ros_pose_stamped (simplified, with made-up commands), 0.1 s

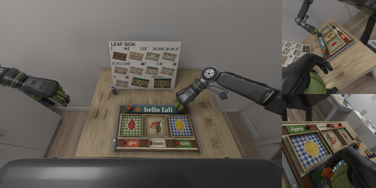R 370 -230 860, 0 0 -100, -48 88 0, 23, tips 15 27 124, 23 65 125, 7 67 125, -10 43 56, -22 42 51. L 319 359 997, 0 -2 -100, 1 100 -2, 41, tips 15 -19 124, 24 -75 125, 6 -75 125, -10 -40 66, -21 -39 60. Base. Head 0 56. Camera 93 1 1404, 56 0 -83, 0 -100 0
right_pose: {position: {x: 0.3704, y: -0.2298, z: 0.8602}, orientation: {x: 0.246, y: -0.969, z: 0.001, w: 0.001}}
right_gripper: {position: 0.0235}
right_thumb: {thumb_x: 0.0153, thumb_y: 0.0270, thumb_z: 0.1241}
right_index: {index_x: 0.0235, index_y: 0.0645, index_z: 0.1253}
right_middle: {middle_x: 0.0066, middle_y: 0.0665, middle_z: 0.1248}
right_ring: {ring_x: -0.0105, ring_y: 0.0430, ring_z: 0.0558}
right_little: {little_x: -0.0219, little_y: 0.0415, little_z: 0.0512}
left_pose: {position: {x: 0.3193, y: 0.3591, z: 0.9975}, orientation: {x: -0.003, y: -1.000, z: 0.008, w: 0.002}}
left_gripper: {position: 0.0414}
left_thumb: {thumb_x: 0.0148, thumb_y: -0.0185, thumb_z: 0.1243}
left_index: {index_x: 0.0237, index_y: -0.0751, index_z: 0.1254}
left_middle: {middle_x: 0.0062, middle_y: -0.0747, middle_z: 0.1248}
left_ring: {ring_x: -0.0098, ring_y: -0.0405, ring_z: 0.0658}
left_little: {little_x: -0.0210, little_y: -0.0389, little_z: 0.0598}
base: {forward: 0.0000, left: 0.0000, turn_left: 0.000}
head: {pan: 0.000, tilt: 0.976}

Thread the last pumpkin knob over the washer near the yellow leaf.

right_pose: {position: {x: 0.3693, y: -0.2312, z: 0.8554}, orientation: {x: 0.246, y: -0.969, z: 0.001, w: 0.001}}
right_gripper: {position: 0.0091}
right_thumb: {thumb_x: 0.0163, thumb_y: 0.0434, thumb_z: 0.1195}
right_index: {index_x: 0.0228, index_y: 0.0556, index_z: 0.1224}
right_middle: {middle_x: 0.0062, middle_y: 0.0586, middle_z: 0.1220}
right_ring: {ring_x: -0.0107, ring_y: 0.0433, ring_z: 0.0555}
right_little: {little_x: -0.0212, little_y: 0.0406, little_z: 0.0520}
left_pose: {position: {x: 0.3195, y: 0.3591, z: 0.9974}, orientation: {x: -0.003, y: -1.000, z: 0.008, w: 0.002}}
left_gripper: {position: 0.0418}
left_thumb: {thumb_x: 0.0149, thumb_y: -0.0181, thumb_z: 0.1243}
left_index: {index_x: 0.0236, index_y: -0.0750, index_z: 0.1254}
left_middle: {middle_x: 0.0062, middle_y: -0.0746, middle_z: 0.1248}
left_ring: {ring_x: -0.0099, ring_y: -0.0405, ring_z: 0.0655}
left_little: {little_x: -0.0208, little_y: -0.0388, little_z: 0.0599}
base: {forward: 0.0000, left: 0.0001, turn_left: 0.000}
head: {pan: 0.002, tilt: 0.977}
